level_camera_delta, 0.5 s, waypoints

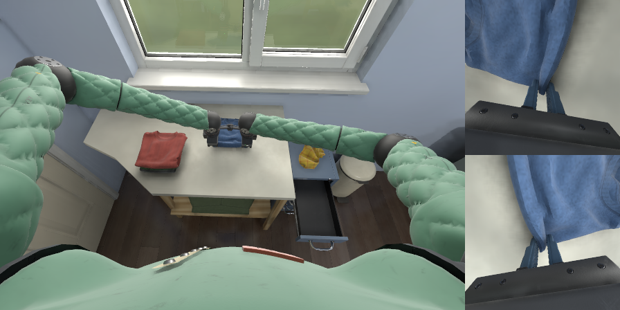R 68 838 594, 0 98 19, 3 -19 98, 18. L -90 835 597, 0 98 19, -3 19 -98, 17. Base. Head 0 57. Camera 1638, 0 85 53, 100 0 0

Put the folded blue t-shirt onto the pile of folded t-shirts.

R499502505500500499487 L500502505501500500487 B500500500 E500500
